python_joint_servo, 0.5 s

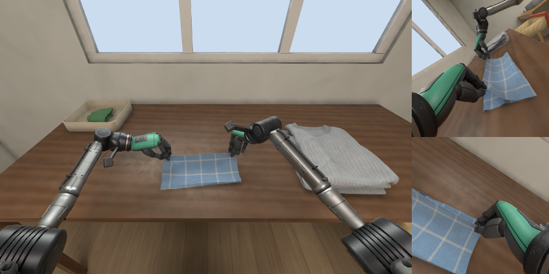R joints 47 21 -34 81 35 -67 27, 627 -105 858, -4 23 -97, 99 10 -2, 0, tips 15 39 125, 20 52 126, 4 51 126, -12 47 121, -28 49 109. L joints 45 20 -11 57 89 -80 -82, 600 149 860, 13 -50 -86, -21 83 -52, 0, tips 13 -40 124, 22 -48 125, 4 -50 127, -13 -47 121, -28 -48 109. Torso joints 258. Base. Head 0 32. Camera 139 0 1323, 78 0 -62, 0 -100 0
right.servo_j([0.814, 0.374, -0.595, 1.418, 0.603, -1.178, 0.479])
right.gripper.move(0.000)
right.move_thumb(0.015, 0.039, 0.125)
right.move_index(0.020, 0.052, 0.126)
right.move_middle(0.004, 0.051, 0.126)
right.move_ring(-0.012, 0.047, 0.121)
right.move_little(-0.028, 0.049, 0.109)
left.servo_j([0.789, 0.343, -0.195, 0.987, 1.556, -1.394, -1.432])
left.gripper.move(0.000)
left.move_thumb(0.013, -0.040, 0.124)
left.move_index(0.022, -0.048, 0.125)
left.move_middle(0.004, -0.050, 0.127)
left.move_ring(-0.013, -0.047, 0.121)
left.move_little(-0.028, -0.048, 0.109)
torso.move(0.258)
base.move(0.000, 0.000, 0.000)
head.move(-0.002, 0.559)

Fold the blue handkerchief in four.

right.servo_j([0.861, 0.316, -0.623, 1.259, 0.599, -1.153, 0.433])
right.move_thumb(0.017, 0.058, 0.119)
right.move_index(0.020, 0.041, 0.122)
right.move_middle(0.005, 0.046, 0.124)
left.servo_j([0.827, 0.316, -0.205, 0.868, 1.532, -1.353, -1.498])
left.move_thumb(0.017, -0.056, 0.118)
left.move_index(0.020, -0.039, 0.121)
left.move_middle(0.005, -0.043, 0.123)
left.move_ring(-0.013, -0.046, 0.121)
